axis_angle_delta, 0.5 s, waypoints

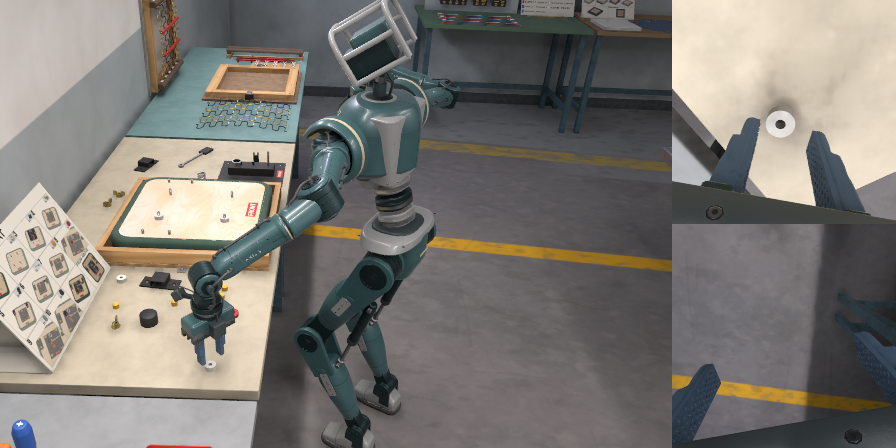R 293 -455 186, 0 0 -100, 71 70 0, 110. L 54 741 42, 1 -1 -100, -26 -96 1, 39. Base. Camera -706 1581 1030, 41 -76 -50, -87 -50 4

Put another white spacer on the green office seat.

right position: 0.0 0.0 0.0
left position: 0.0 0.2 -2.2; rotation: 0.83 0.55 -0.08 0.5
base: 0.0 0.0 0.0
